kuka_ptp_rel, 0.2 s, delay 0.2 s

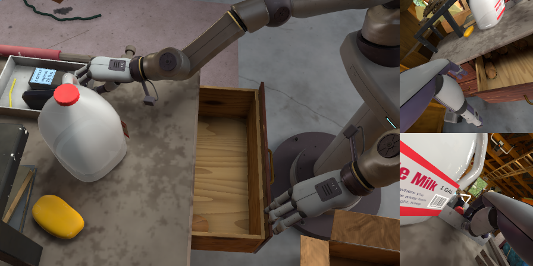R joints 6 82 39 -130 31 120, 887 -298 263, 52 -24 -82, 75 -34 57, 3, tips 17 48 136, 24 69 138, 5 67 138, -11 30 87. L joints 2 28 124 -132 16 115, 551 198 318, 0 0 -100, -100 7 0, 106, tips 17 12 136, 28 -115 137, 6 -116 138, -18 -116 134. Camera 875 321 1054, -24 -43 -87, -92 39 6

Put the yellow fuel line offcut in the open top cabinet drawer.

R: PTP_REL {A1 -0.03, A2 -1.90, A3 2.37, A4 -0.55, A5 0.32, A6 0.66}
R: GRIP(0.0)
R: SET_middle({middle_x 0.0, middle_y -0.6, middle_z -1.1})
R: SET_ring({ring_x 0.0, ring_y -0.8, ring_z -3.2})
